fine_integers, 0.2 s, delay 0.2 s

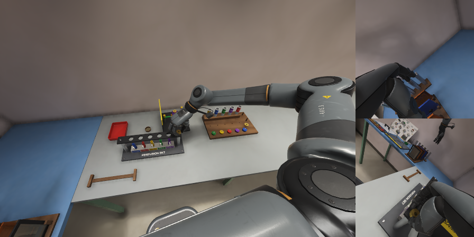R 470 -139 144, -3 4 -100, -8 100 5, 17, tips 13 29 123, 25 59 123, 6 66 124, -14 43 56. L 347 602 287, 0 0 -100, -23 -97 0, 96, tips 17 13 122, 29 -106 123, 6 -107 125, -18 -107 121. Base. Head -17 48. Camera 124 -24 650, 64 -20 -74, -30 -95 0
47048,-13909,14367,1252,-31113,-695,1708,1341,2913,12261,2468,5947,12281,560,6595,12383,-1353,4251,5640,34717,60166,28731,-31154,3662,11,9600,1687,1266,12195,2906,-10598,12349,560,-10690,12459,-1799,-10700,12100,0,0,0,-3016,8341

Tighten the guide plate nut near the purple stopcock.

47462,-13858,14580,7385,-30241,-632,2513,1329,2388,12229,2533,6514,12311,560,7062,12407,-1337,4217,5705,34824,60213,28659,-31164,3662,29,9600,1684,1264,12196,2906,-10597,12349,560,-10690,12459,-1799,-10703,12099,9,0,6,-3022,8341
